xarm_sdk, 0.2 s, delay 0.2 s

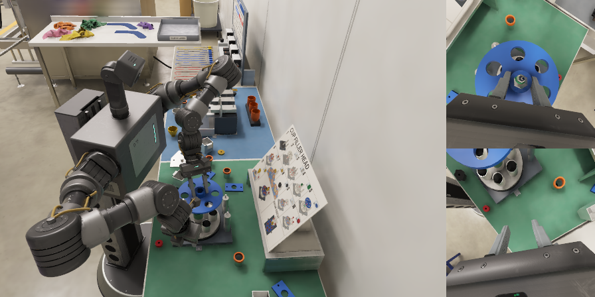R 410 -297 1018, 1 26 -97, 100 -4 0, 46. L 376 -64 995, 30 -39 -87, -79 -61 0, 41. Base. Camera 648 -809 1869, -19 75 -64, 96 27 3
right.set_servo_cartesian([409.5, -297.0, 1017.9, 180.0, -15.1, 87.8])
right.set_gripper_position(357)
left.set_servo_cartesian([375.6, -63.6, 994.8, -179.8, -29.7, -52.7])
left.set_gripper_position(318)
base.move(0.0, 0.0, 0.0)

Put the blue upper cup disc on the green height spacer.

right.set_servo_cartesian([409.7, -296.4, 1018.1, 180.0, -15.1, 87.8])
left.set_servo_cartesian([370.9, -78.5, 968.6, -179.8, -29.7, -55.2])
left.set_gripper_position(241)
